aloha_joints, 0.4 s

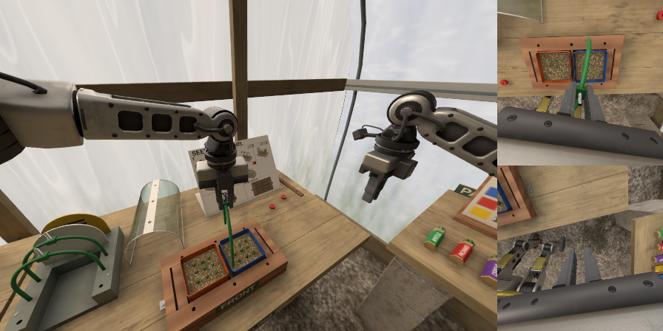R joints 75 71 -55 105 -89 111 12, 399 -370 290, 0 0 -100, 35 -94 0, 14. L joints 113 7 -112 79 -63 78 70, 463 -11 260, 0 0 -100, 9 -100 0, 15. Torso joints 472. Base. Head -10 29. Camera 130 -15 557, 86 -14 -49, -17 -99 0
[1.976, 0.116, -1.948, 1.376, -1.101, 1.354, 1.223, 0.13, 1.309, 1.236, -0.958, 1.833, -1.561, 1.943, 0.218, 0.12, 0.472, 0.000, 0.000, 0.000, -0.167, 0.509]

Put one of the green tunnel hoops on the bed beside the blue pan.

[1.884, -0.150, -1.965, 1.064, -1.076, 1.354, 1.430, 0.00, 1.310, 1.236, -0.958, 1.833, -1.560, 1.943, 0.219, 0.12, 0.472, 0.000, 0.000, 0.000, -0.167, 0.509]
